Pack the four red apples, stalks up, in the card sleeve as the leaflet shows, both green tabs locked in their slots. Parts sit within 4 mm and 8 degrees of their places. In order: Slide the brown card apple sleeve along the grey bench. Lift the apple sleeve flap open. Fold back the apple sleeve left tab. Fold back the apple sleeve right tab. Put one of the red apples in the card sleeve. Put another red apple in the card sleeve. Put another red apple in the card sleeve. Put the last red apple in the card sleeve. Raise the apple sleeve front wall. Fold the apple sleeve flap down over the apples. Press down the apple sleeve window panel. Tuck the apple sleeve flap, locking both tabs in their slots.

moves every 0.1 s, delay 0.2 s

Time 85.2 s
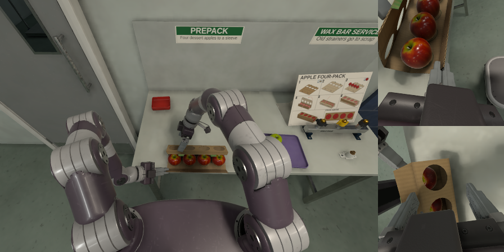C554 R491688361466592480500521598094e527586326 L475706332577557528499545411005e427604327 E500553

R501507487497500500500 L502500504481500500500
R501506488497500500500 L502501504481500500500
R501505487 L502501504482500501500
R501504486 L501501503483500501500
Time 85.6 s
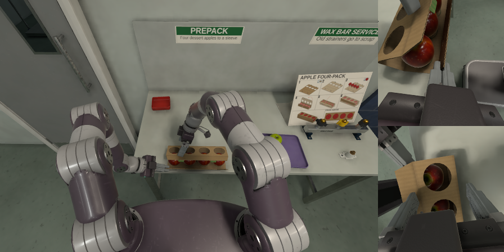C554 R491691356466591476501526597093e527588326 L476706334577563510498519402005e431601330 E500553

R501503487 L501501502485500501500
R501502488 L501501501489499500500
R501501487 L501500500492499500500
R501502486 L501500500
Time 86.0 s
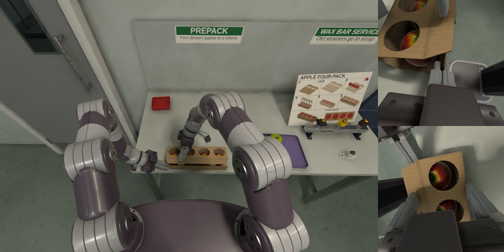C554 R491693351466591476501526596094e526586325 L475707336576565495497495400005e433601333 E500553

R501503486
R501504489497500500500 L501499499500500500500
R501505493
hold
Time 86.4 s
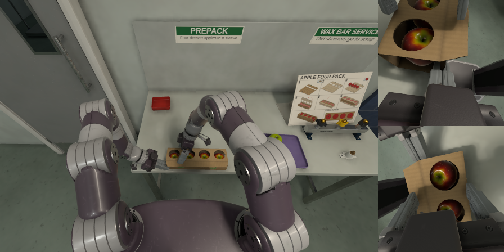C554 R491693348466591477501524597094e526584323 L475707336576564492498490400005e434601334 E500553

hold
hold
R501505494497500500488
hold
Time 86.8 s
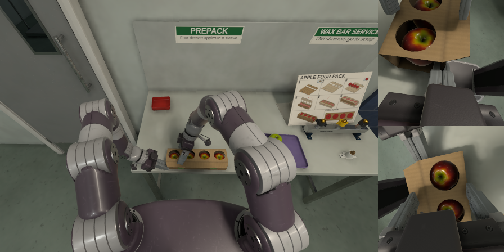C554 R491693348466591477501525597093e526584323 L475707336576564492498490400005e434601333 E500553

hold
hold
R501504497
R501504501
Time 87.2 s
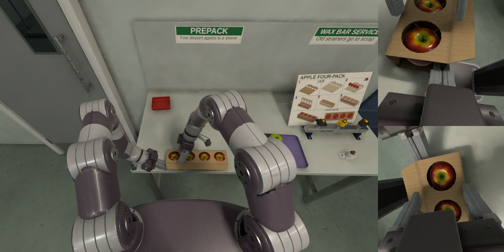C554 R491693347466591477501525597081e526584323 L475707336576564492498490400005e434601334 E500553

R501504506
R501504509
R501503509
R501500506500500500500
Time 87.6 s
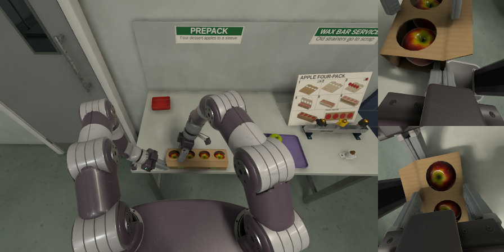C554 R491693350466591476501526597081e526586325 L475707336576564492498490400005e434601333 E500553

R501497505502500500500
R501496505
R501497504501500501500
hold
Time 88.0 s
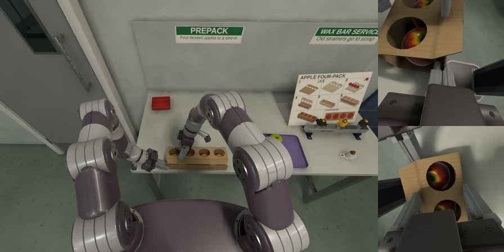C554 R492692353466591477501524597081e526586325 L475707336576564492498490400005e434601333 E500553

hold
hold
R500500499501500500512
hold
hold
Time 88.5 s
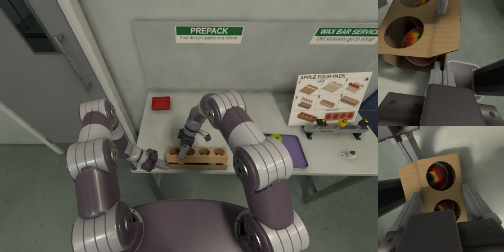C554 R492692353465591478500524597081e527586325 L475707336576564492498490400005e434601333 E500553

R501499499
R501500499498500500500
R501502499495500500500
R501505499494500500500
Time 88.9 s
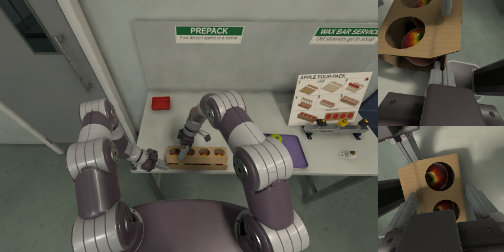C554 R491692353465591478501524597093e527587325 L475707336576564492498490400005e434601333 E500553

R501506498496500500500
R501505496498500500500
R501503492
R501501488501500500500
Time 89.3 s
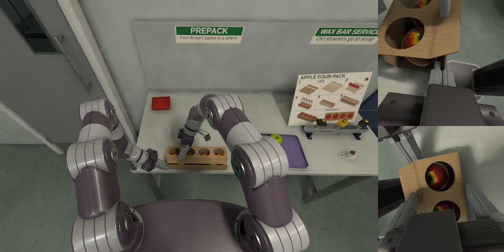C554 R492694353466589471500531595093e527591327 L475707336576564492498490401005e434601333 E500553

R501499487
R500497489502500500500
R500498489
R500498492
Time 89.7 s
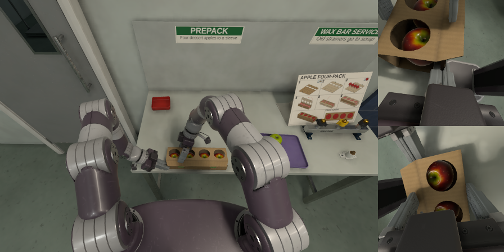C554 R492695349466590472501530595094e526588325 L475707336576564492498490401005e434601333 E500553

R501499495
R501499496
hold
hold
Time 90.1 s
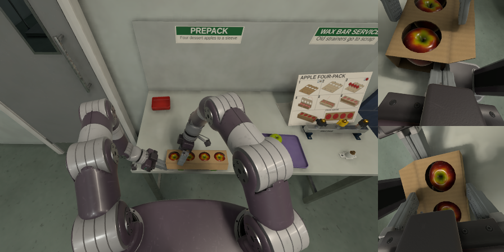C554 R491695347466590473501529596094e526587324 L476707336576564492498490401005e434601333 E500553

hold
R501502498504500500500
R501504498507500500500
R500505497508500500500
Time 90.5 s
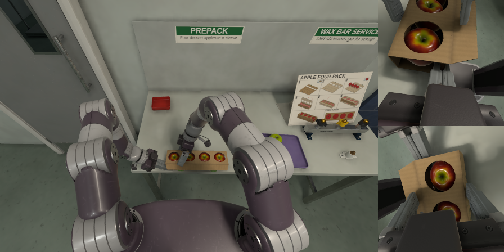C554 R491695346466590473501529596094e526586324 L475707336576564492498490401005e434601333 E500553

R500505498507500500500
R501505498506500500500
R501503499506500500500
R501502499505500500500
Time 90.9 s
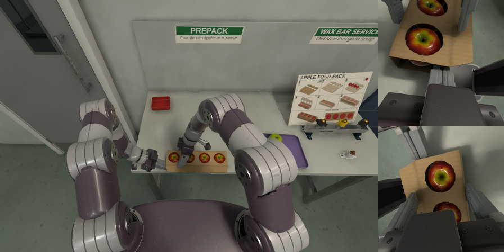C554 R491697346466593484501518598093e525585321 L475707336576564492498490400005e434601333 E500553

R501502499504500500500 L500499499
R501503498 L498499499
L496499500
R501503499501499500500
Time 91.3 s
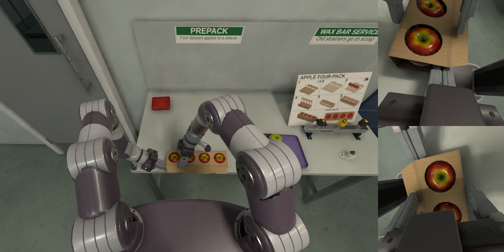C554 R491698346466593489501512599094e525584320 L475707336576564492498490400005e433601333 E500553

L498499500
hold
hold
hold
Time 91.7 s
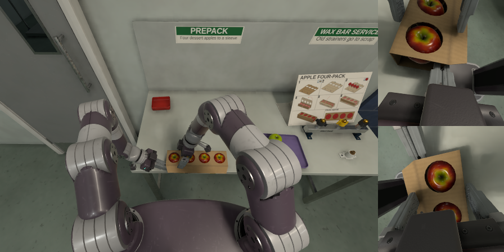C554 R491698346465593489500512599094e525584320 L474707336576564492498490401005e433601333 E500553

hold
R501503499503500500500
R502504499504500500500
hold
R501504499503499499500
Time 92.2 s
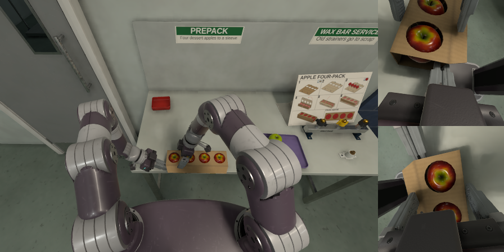C554 R491698346465593490501511599094e525584320 L474707336576564492498490401005e433601333 E500553

hold
hold
R501505499502500500500 L501499499500500500508
hold
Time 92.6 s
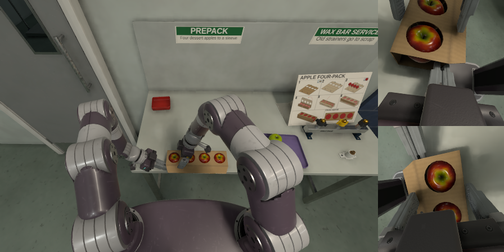C554 R491698346466594491500509600094e525584319 L474707336576564492498490401005e433601333 E500553

R501505499503500500500 L499500498
L496500498
R501505499504499500500 L490499499
L485498500
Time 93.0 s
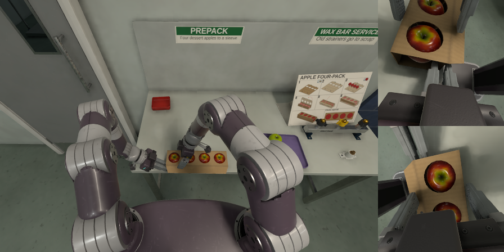C554 R491698346466594492501509600094e525584319 L473707336576564492498490401013e432602333 E500553

R501504500504500500500 L479493500
L475487500
R501503500503500500500 L474477500
R500503500504499500500 L474468500
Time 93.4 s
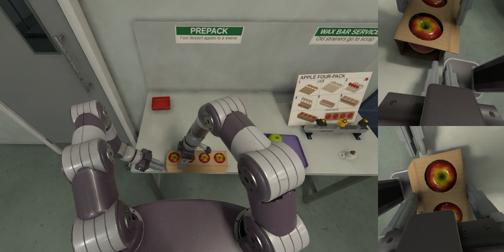C554 R492699346466594495501505600094e525584318 L466705336576564492498490401013e425599330 E500553

R500504500504500500500 L476462499
R501503501503500500500 L480460499
R501503500502500500500 L485466500
R501503501502500500500 L491476500
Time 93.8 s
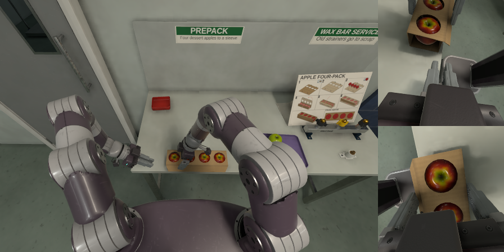C554 R492699346466594499501502600094e525585317 L455692336576564493498490400013e419586324 E500553

L496486500
hold
hold
hold
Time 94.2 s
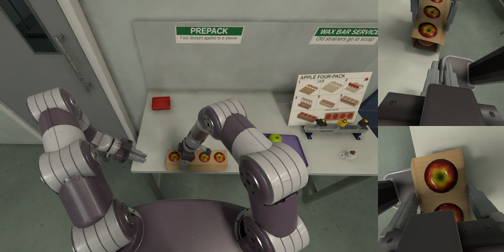C554 R492700347466594500501500600094e525585317 L451683336576564492498490401013e419581322 E500553

hold
R501500500501500500497
R501499500
R502498500501500500497
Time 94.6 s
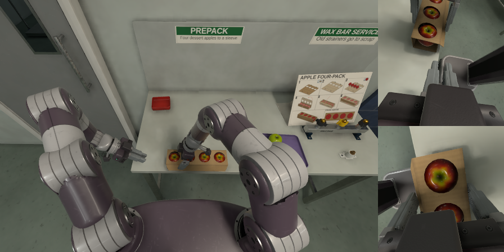C554 R492700346466594500501500600093e525585317 L451683336576564492498490401013e419581322 E500553

hold
R501498500501500500497
hold
R500499499500500500497
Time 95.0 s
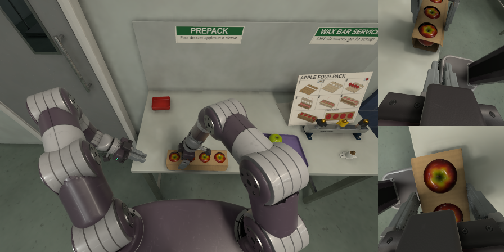C554 R492700346466594501501500600089e525585316 L451683336576564492498490401013e419581321 E500553

hold
R501498499500500500497
hold
R501499499501500500497
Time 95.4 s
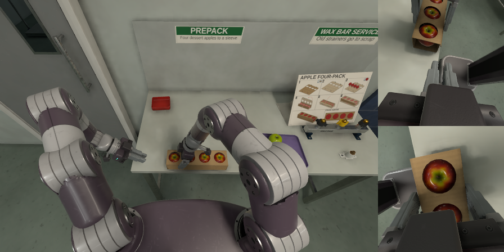C554 R492700346466594500501500600086e525585316 L451683336576564492498490401013e419581321 E500553

hold
R501499499500500501497
hold
hold
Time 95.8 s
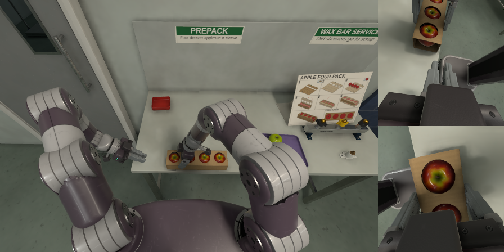C554 R492700346466594500500500600084e525585316 L451683336576564492498490401013e419581322 E500553

R501499499501500500510
hold
hold
R501499500
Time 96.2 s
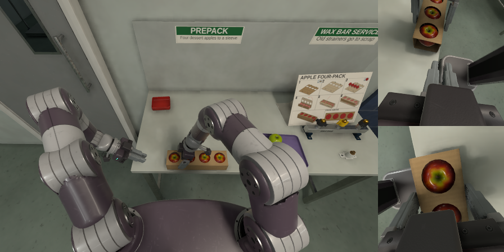C554 R492700346466594500500500600094e525585316 L451683336576564492498490401013e419581322 E500553

R501498500
R502493499
R503486499
R508473499 L501499498
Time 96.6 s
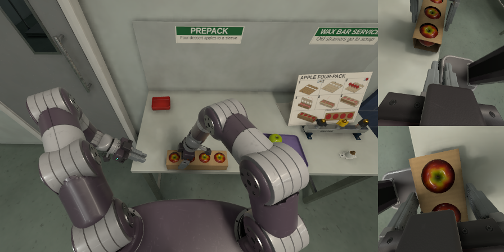C554 R492699346466594501500500600094e526584316 L451683336576564492498490401013e419581321 E500553

R514460499
R517454499
R518453499
R518453499
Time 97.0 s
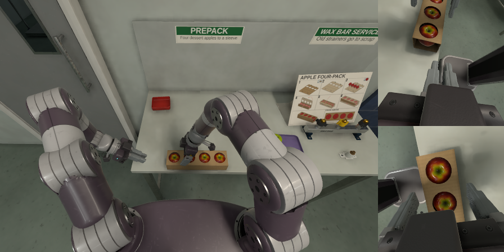C554 R497684347466594501501499600094e530571312 L451683336576564492498490401013e419581322 E500553

R517457499
R511472499
hold
hold
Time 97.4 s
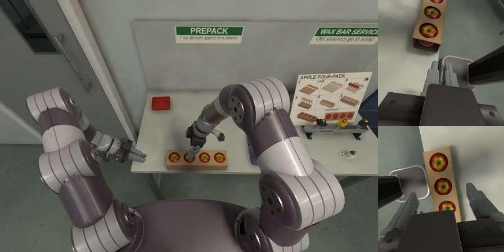C554 R503667347466594501501499600094e536559305 L451683336576564492498490401013e419581322 E500553

hold
L501499499500500500540
L501499499500500500540
L501499499500500500540
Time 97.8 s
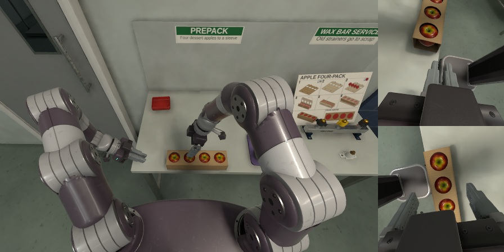C554 R503667347466594500500500600094e536559305 L451683336576564492498490401013e419581321 E500553

L501499499500500500537
R501499499
hold
hold
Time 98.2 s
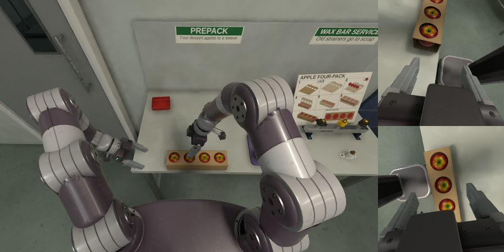C554 R503667347466594500500500600094e536559305 L451683336576564492498490401080e419581322 E500553

hold
hold
hold
hold
